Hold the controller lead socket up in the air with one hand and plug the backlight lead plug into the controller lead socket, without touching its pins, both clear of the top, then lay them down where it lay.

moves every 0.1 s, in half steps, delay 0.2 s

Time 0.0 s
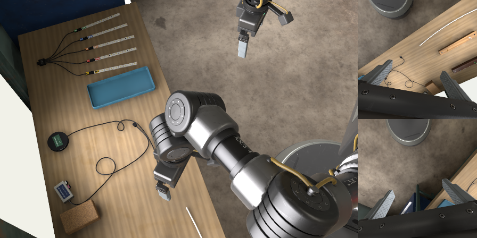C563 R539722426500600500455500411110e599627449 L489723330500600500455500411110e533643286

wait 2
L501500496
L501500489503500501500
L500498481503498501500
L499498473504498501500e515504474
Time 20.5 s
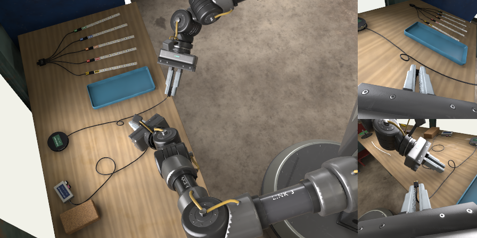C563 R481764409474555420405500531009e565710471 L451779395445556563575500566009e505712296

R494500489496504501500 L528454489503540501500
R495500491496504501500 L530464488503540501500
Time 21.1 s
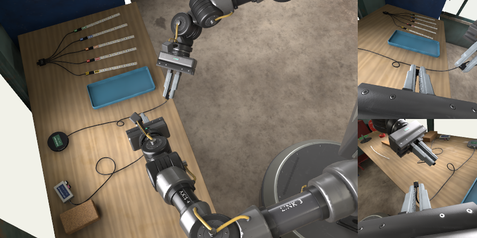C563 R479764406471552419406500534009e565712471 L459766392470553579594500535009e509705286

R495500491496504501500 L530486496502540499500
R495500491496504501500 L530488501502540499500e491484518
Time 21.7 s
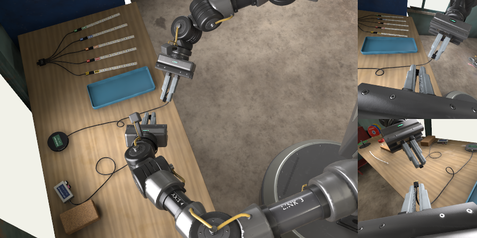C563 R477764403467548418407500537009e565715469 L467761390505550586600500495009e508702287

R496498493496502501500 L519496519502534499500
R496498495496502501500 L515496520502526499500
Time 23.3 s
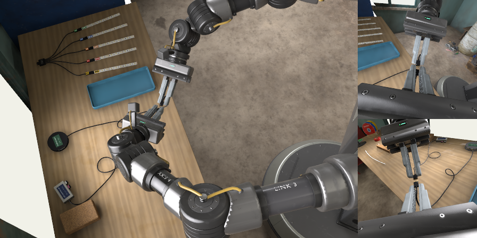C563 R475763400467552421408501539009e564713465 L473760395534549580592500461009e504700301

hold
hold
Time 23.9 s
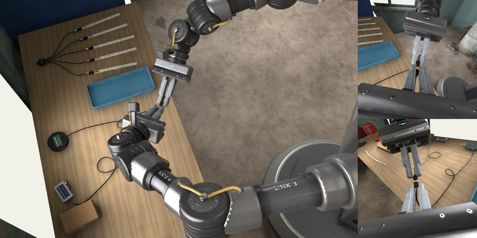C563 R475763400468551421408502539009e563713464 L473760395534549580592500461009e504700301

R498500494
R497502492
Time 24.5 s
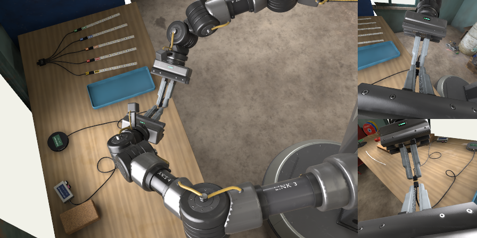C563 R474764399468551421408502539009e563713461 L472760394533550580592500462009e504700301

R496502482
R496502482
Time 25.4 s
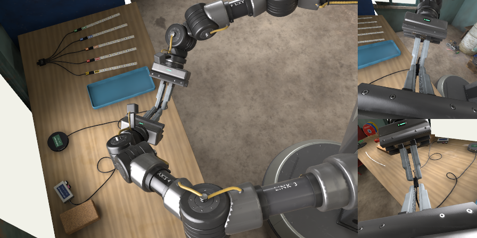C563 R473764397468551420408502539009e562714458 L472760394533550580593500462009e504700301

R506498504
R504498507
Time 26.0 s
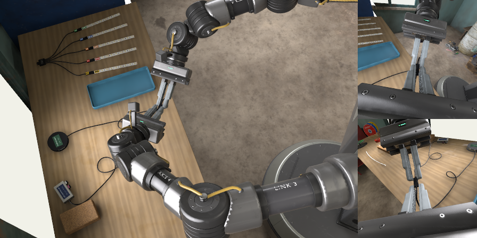C563 R474764398468551420408502539009e563713461 L473760395534549580592500461009e504700301

hold
hold
R501500502500500500525
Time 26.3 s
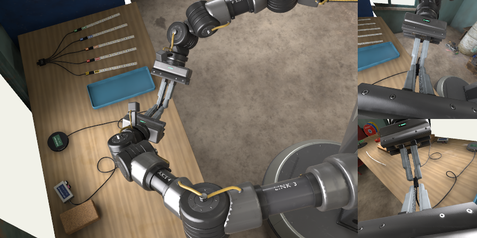C563 R474764399468551420408502539009e563713462 L473760395534549580592500461009e504701301

hold
hold
hold
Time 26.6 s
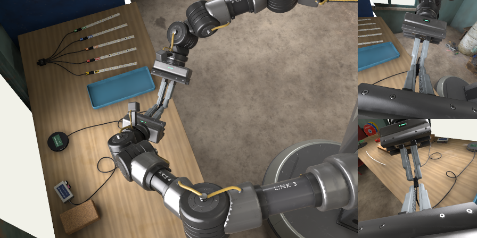C563 R474764399468551420408502539009e563713462 L473760395534549580592500461009e504701301

hold
hold
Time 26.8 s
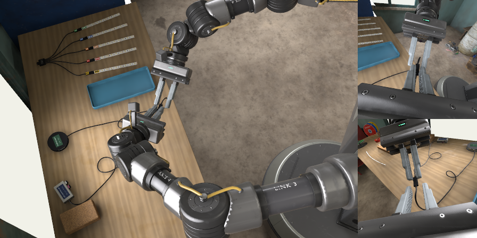C563 R474764399468551420408502539034e563713462 L473760395534549580592500461009e504700301

R504494507
R509486520
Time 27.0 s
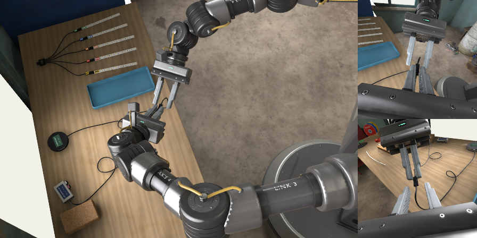C563 R474764399468551420408502539034e563713462 L473760395534549580592500461009e504700301

R515472537 L496506495498500501500
R521462550 L485518488496498501500
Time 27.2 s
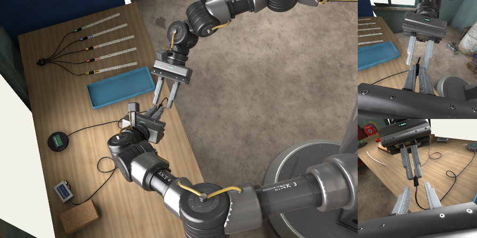C563 R475763400468551420408502539034e563712464 L473760395534549580592500461009e504700301

R523450558 L469532483492492503500
R524448559e524474566 L452544482489486504500
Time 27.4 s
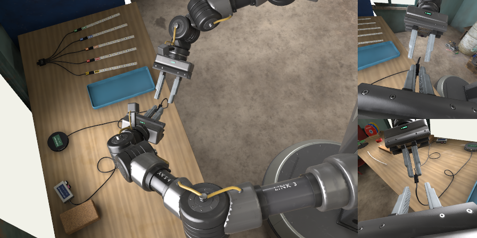C563 R476761403468551420408502539034e564712467 L472761394534550580592500461009e504700301

R523446556 L441552488487480504500
R522446554 L435554494487478504500
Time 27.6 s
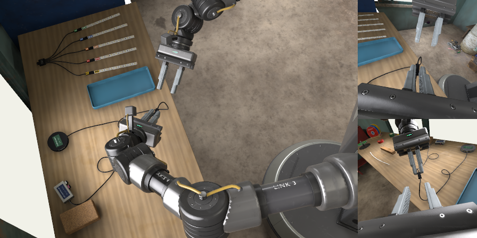C563 R479756409467551420408502539034e566708474 L469764393531552580593500464009e504701302

R520448546 L435554503487476504500
R516460535 L439558506487476504500
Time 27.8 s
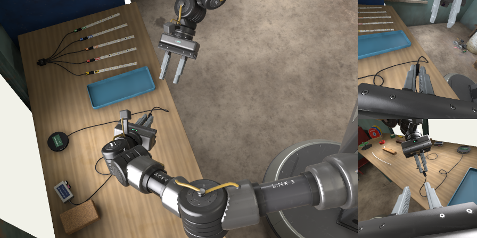C563 R481751414467551420408502539034e569706480 L463770391525556579596499471009e503703304

R509476520 L450554508491480503500
R503490509 L468540506494488502500
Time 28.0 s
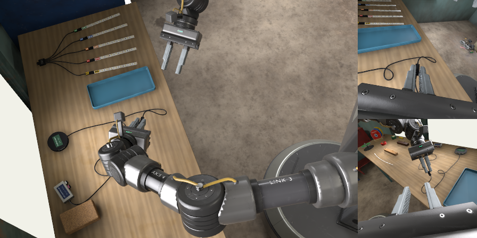C563 R483746419467551420408502539034e571703485 L457775392518560578598499478009e502706307

L483522506498494501500
L493512504
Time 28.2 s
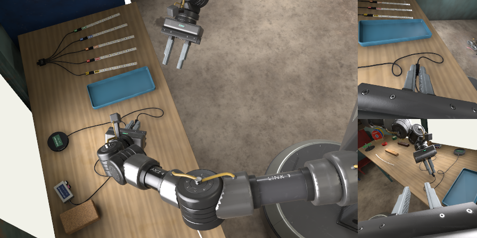C563 R483744421467551420408502539034e572701487 L452780393513562577599499484009e502709311

L497506503501498502500
hold
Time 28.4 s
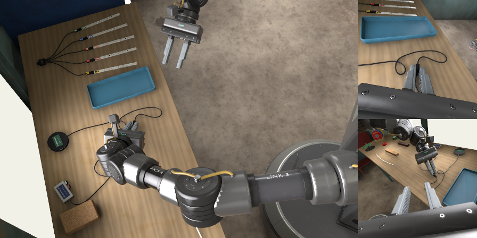C563 R483744421468551420408502539034e572701487 L451782393512562577599499485009e502711313

hold
hold
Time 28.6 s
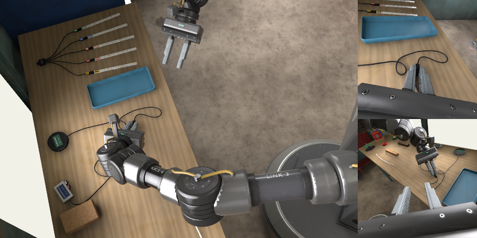C563 R483743421468551420408502539034e572701487 L450782393511562577599500486009e502712314

L499502498499500498515
hold
hold
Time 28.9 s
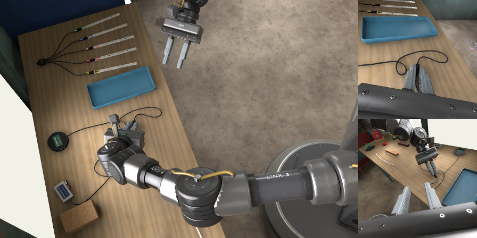C563 R483743421468551420408502539034e572701487 L450782393511562577599500486009e502712314

hold
hold
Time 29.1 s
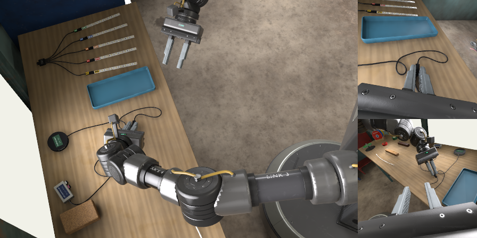C563 R484743421468551420408502539034e572701487 L450782393511562577599500486012e502712314

hold
L500490500
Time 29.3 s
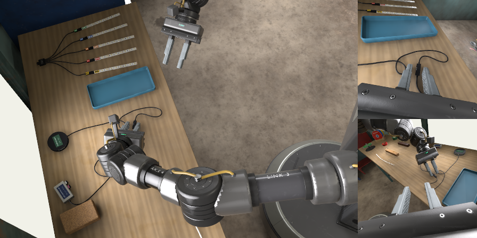C563 R484743421468551420408502539034e572701487 L451782393511562577599499486024e502712314

L500472500
L499444496501500502510
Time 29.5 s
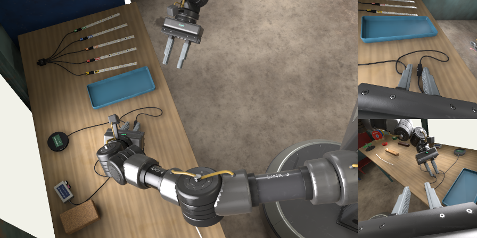C563 R484743421468551420408502539034e572701487 L451782393511562577599499486024e502712314

L499420492
L499406485
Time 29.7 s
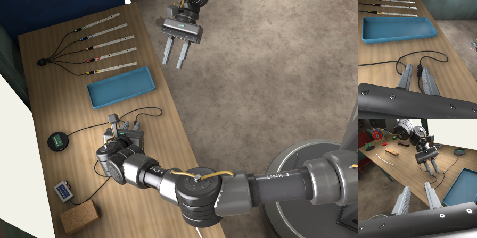C563 R483744421468551420408502539034e572701487 L450781393511562577599499486024e502710313

L498404482
L498416482
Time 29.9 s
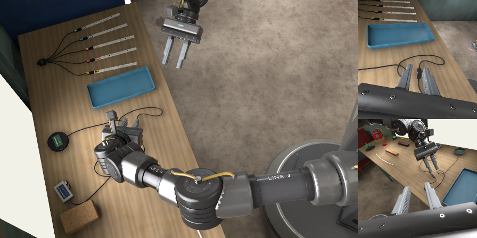C563 R483744421468551420408502539034e572701487 L450771392511562578599500486034e502703309

L497436484
L501464491
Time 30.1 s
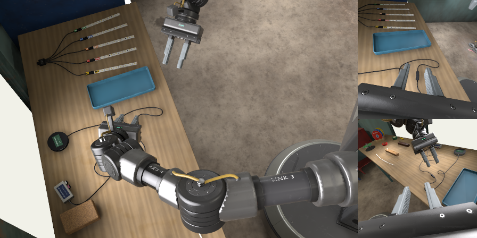C563 R484743421468551420408502539034e572701487 L450764391511562578599500486034e502700308

L499482496
hold
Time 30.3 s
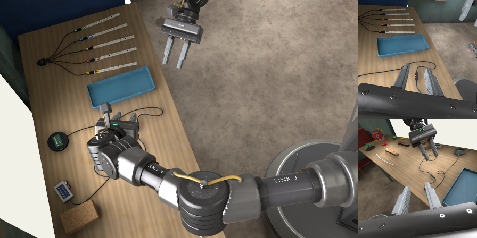C563 R483744421468551420408502539034e572701487 L450757389511562577599500486034e503695306

hold
hold
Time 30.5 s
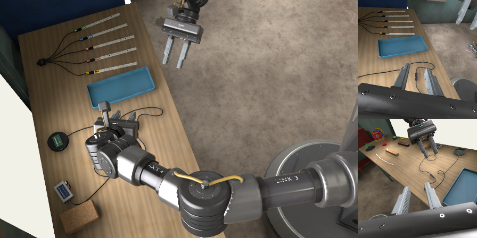C563 R483744421468551420408502539034e572701487 L450755388511562577599500486034e503694305

hold
hold
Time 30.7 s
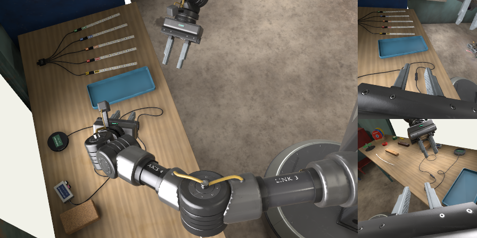C563 R483744421468551420408502539034e572701487 L450755388511562577599500486034e503694305

hold
hold
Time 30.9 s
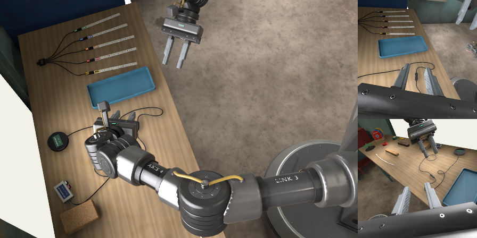C563 R483744421468551420408502539034e572701487 L450755388511562577599500486034e503694305

hold
hold
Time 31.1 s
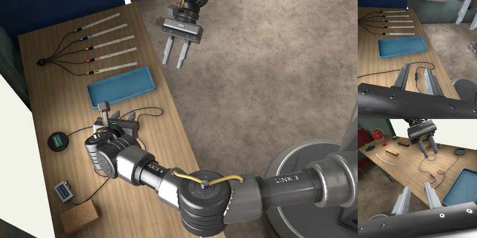C563 R483744421468551420408502539034e572701487 L450755388511562577599500486034e503694305

hold
hold
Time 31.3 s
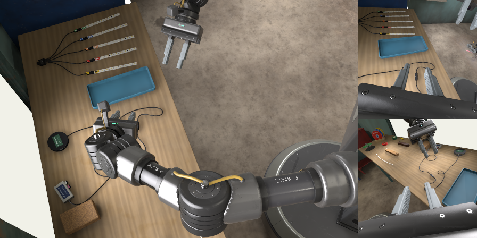C563 R483744421468551420408502539034e572701487 L450755388511562577599500486034e503694305

done
